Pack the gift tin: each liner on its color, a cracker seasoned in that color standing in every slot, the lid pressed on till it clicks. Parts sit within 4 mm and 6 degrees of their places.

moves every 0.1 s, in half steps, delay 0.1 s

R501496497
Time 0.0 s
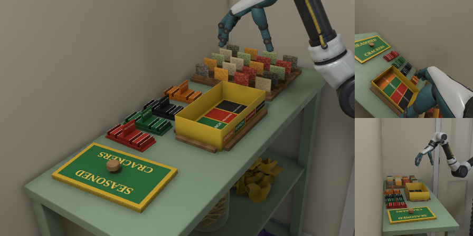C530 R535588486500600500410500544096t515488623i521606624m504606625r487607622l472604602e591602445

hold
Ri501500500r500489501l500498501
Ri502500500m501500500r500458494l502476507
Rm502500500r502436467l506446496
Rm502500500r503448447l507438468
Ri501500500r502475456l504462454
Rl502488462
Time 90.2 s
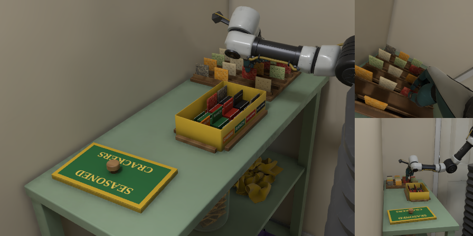C530 R550631550491598517566493575000t515537625i516557626m507544574r490540566l478539560e600597472

Rt500501499
R499496498t501505498i501494497m500500499l500500499
Rt501509496i502490495m500500497r500500497l501500497
R499492498t501513495i502489495
R501476496t501512496m500500497r500500497l501501497
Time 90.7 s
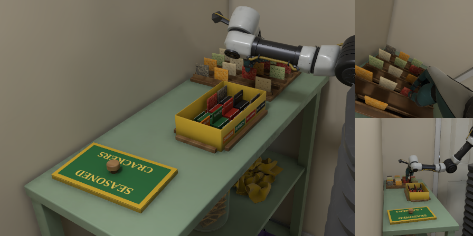C530 R549631550491598517566493575000t515538624i516554625m507544572r490540564l479539558e600596472

R501456496499496498500m500500497r500500497l501501497
R499438492499486498500m500500497
R498428486499474496500m500500497r500500497l500500498
R496434474498464494500m500500497r500500497l500500498
R493444465498460494500
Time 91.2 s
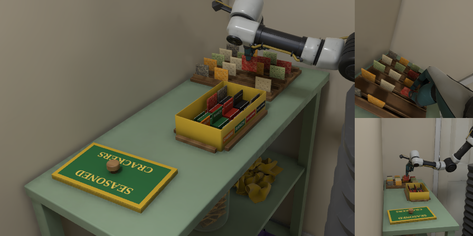C530 R549620549491598516557492582000t515539624i516554625m507544568r490540560l479540554e602595475

R489460453496458495500m500500497r500501497l500501498
R489470447496458495500
R487484441496458495500
R486490439496458495500m500501498r499501499l500501499
R484496440496458495500
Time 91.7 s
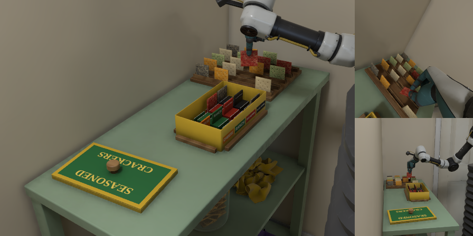C530 R547612537491599510526492596000t515539624i516554625m507544565r490541557l479541552e612595475

R484496440496458495500
R486498439496458495500r500502499
R486498437496456495500
R486498437496456495500
R484496440496458495500
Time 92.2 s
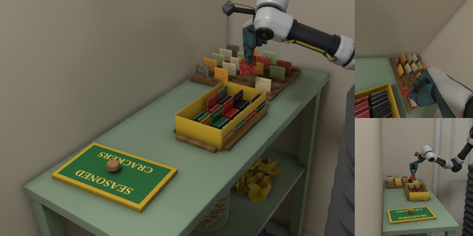C530 R543612523493600504490495599000t515539624i516554625m507545563r490543556l478542551e619597472

R484496440496458495500
R484498440496458495500
R484498438498458494500
R482498439497458497500
R484498438496458495500
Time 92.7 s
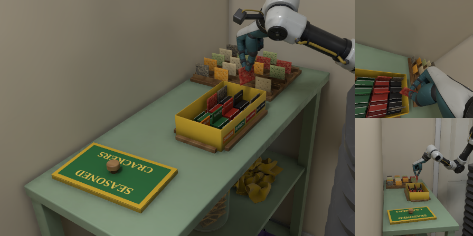C530 R540612509497600500457498590000t515539624i516554625m507545563r490543556l478542551e622599468

R484498438496458495500
R483500436496458495500
R482506439496460495500
R486528452497470497500
R492550469499482498500
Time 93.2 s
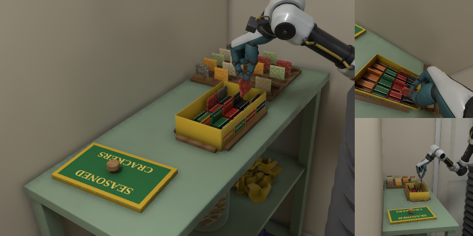C530 R536613494501600497429503571000t515539624i516554625m507545563r490543556l478542551e621604461

R498560486
R500552494
R499530498
hold
R497500499
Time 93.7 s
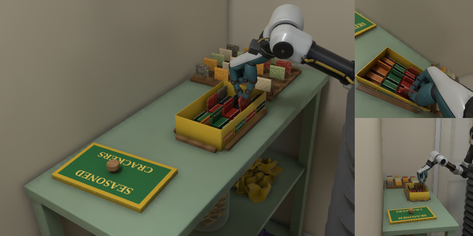C530 R536625492502600497426503567000t515539624i516554625m507545563r490543556l478542551e622607452

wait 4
R497498499
Rt502510497
hold
hold
R499500496499502498500
R499502496499504498500
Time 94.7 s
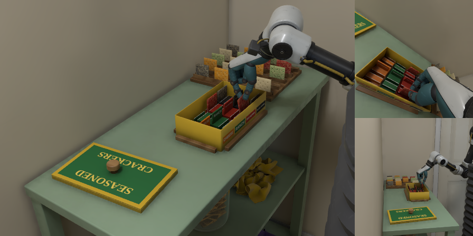C530 R536625492502600497426503567000t515539624i516554625m507545563r490543556l478542551e622607451

R499510496501504497500
R499516498
R499522498
R499520498
R499516496498500501500
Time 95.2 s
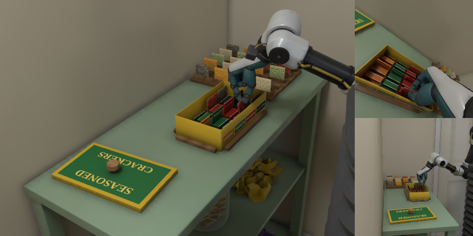C530 R536628492503600497427504568000t515539624i516554625m507545563r490543556l478542551e621608448

R499508496495500504500
R504506505485500511500
R508504512477500518500
R510502511480500515500
hold
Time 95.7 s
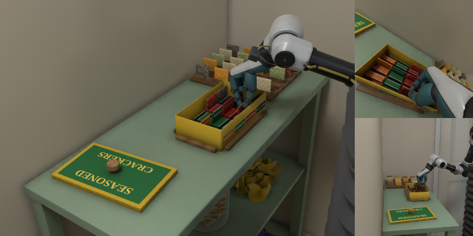C530 R536631492497599489427505568000t515539624i516554625m507545563r490543556l478542551e629604456

hold
hold
hold
R497498499
Rt501508497i501492497
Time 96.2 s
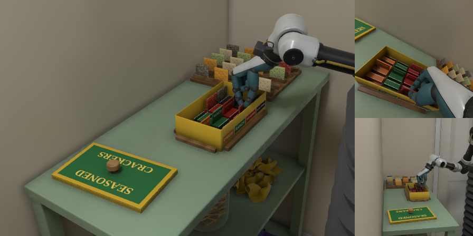C530 R537631492494599485427506568000t515539624i516554625m507545563r490543556l478542551e633601460

Rt500503499i500497499
R497498499t500499500i500501500
Rt500497500i500503500
Rt500495500i499505500
hold
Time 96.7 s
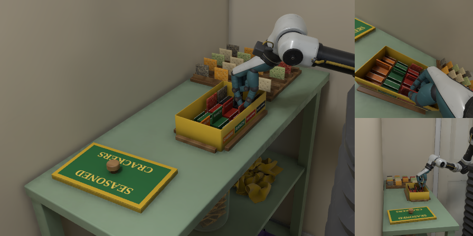C530 R537631493494599485427506568000t515537624i516556626m507545563r490543556l478542551e633601460

hold
R499498498t500495501i500501500
R499494498
R499478498t500494501
R503460501500504500500
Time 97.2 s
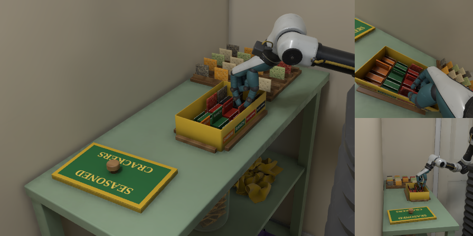C530 R536631493494599484427506568002t515535624i516560625m507545563r490543556l478542551e632601460

R516446522501518497500t500495501
R533446550504536494500t500500501m500498503r500498504l500500502
R549462579506552494500t500502500i500501500m500497505r500499503l500499503
R559482594508564493500m500499507r500498507l501498506
R564496603508570493500r500500504
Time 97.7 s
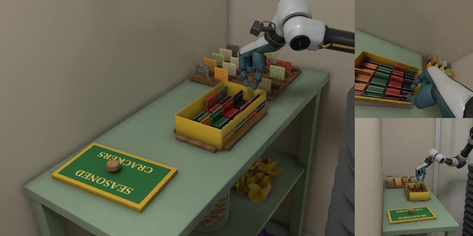C530 R544621504493599489446506584005t515532625i516560625m507542567r490542559l478541553e637592473

R563496601508570493500m500500504r500500504l500500503
R564496603510570492500m499500502r500500502l500500502
R565496601510570491500m499500502r500500502l500500502
R564498603510572491500m500500502l501499502
R564496603508572493500m500500502r500499501
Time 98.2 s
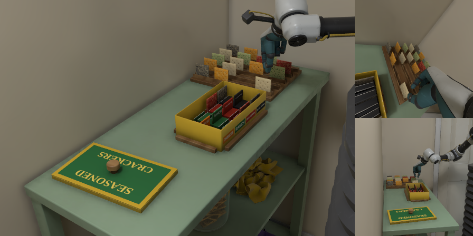C530 R559621529496600499501501600004t515533624i516561625m506543572r490541564l478540558e641578485

R564498603508572493500m500501502r500499501
R564498603508570493500r500499501
R559504596508564491500
R554510586508556493500
R537528555504538494500
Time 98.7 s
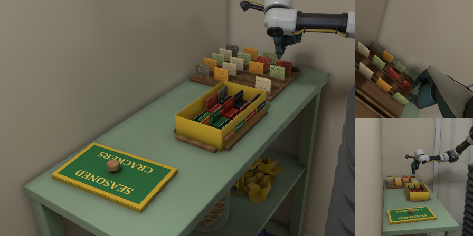C530 R573621552502600505550494586005t515533624i516561625m506544574r490540566l479539559e631580488

R520542527503520497500
R504546505
R499538498
R499522496
hold
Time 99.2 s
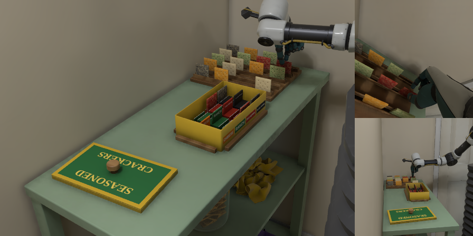C530 R579630560506600507565491576005t515533624i516561625m506544574r490540566l479539559e622586484

hold
R499498498
hold
hold
Rt500505500i500495500
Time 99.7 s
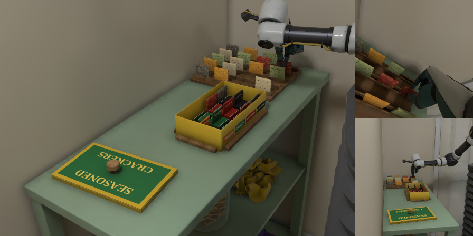C530 R579631560506600507565491576005t515533624i516561625m506544574r490540566l479539559e621587484

hold
Rt500505500i501495500
Rt500505500i501495500
Rt500505500i501495500
Rt500503499i500497499
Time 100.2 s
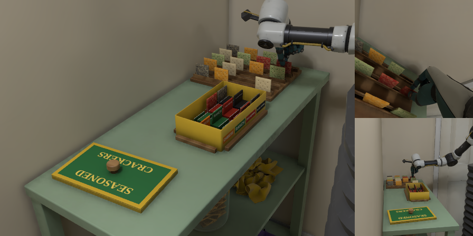C530 R579631560506600507565491576000t515538625i516556626m506544574r490540566l479539559e621587484

Rt501506497i501492496m500500498r500500499l500500499
Rt501511496i502489495m500500497r500500497l500500497
R499492496t501511496m500500497l501500497
R499474496t501511496m500500497r500500497
R497452497500498500500m500500497r500500497l501501497
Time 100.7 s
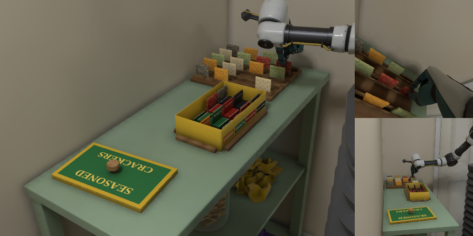C530 R578631560506600507565491576000t515539624i517554625m506544571r490540563l479539557e621587484

R493430492499488498500m500500497
R484420482499476498500m500500497r500500497
R472428467501466496500m500500497r500500497l500500498
R460444456501460496500
R450466445500458494500m500500497r500501498l500500498
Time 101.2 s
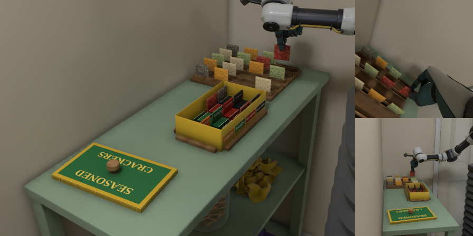C530 R575616556506599508551490585000t515539624i517554625m506544567r490540559l479540553e628579489

R443480443501456496500
R440492440501456496500
R441496442501458496500m500501498r499501499l500501499
R440498440501458496500
R440498440501458496500
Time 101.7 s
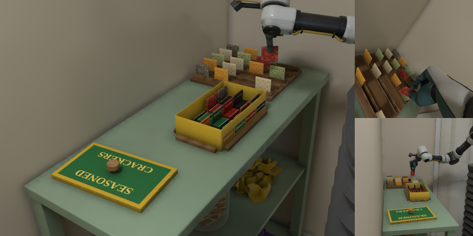C530 R562613543507599511518488598000t515539624i517554625m506545564r490541557l479540552e628584485

R443498441501456496500t502511496r500501499l500501499
R440498440501456496500
R440498440501456496500
R440498440501456496500
R443498441501458496500
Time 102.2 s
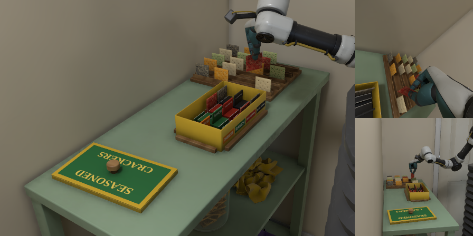C530 R548613529506599514482487597000t516539624i517554625m506545563r490542556l478542551e621596474

R443498441501458496500
R442498439501456496500
R442498439501456496500
R443498441501456496500
R442498439501458496500
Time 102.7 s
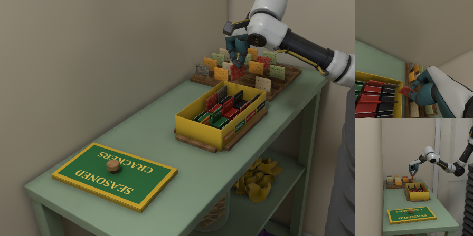C530 R534613515505598517448488585000t516539624i517554625m506545563r490542556l478542551e612604461

R439498438501458496500
R441506437501460496500
R455530454499472498500
R474552473499484498500
R492560488
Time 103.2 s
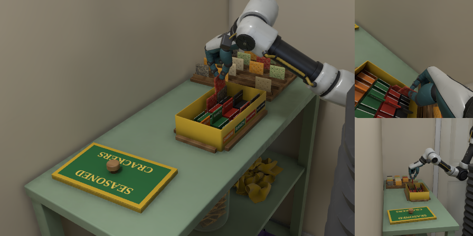C530 R521616503503598518426490566000t516539624i517554625m506545563r490542556l478542551e601608448

R499550496
R501528497
hold
hold
hold
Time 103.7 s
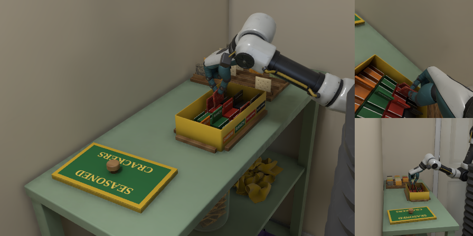C530 R521625502503598518424490565000t516539624i517554625m506545563r490542556l478542551e603610444

R501498497
R503498497502504499500
R503496497502508499500
R503500497
R501506497
R501512497502500499500
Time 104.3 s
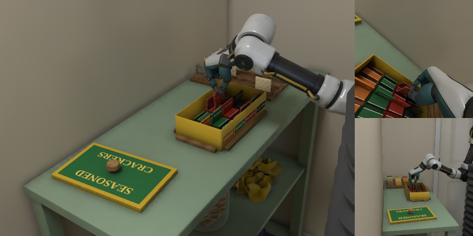C530 R521625502504598519427490567000t516539624i517554625m506545563r490542556l478542551e602610442

R499514498
R499520498
R499522498
R499518496499500503500
R499510496495500504500
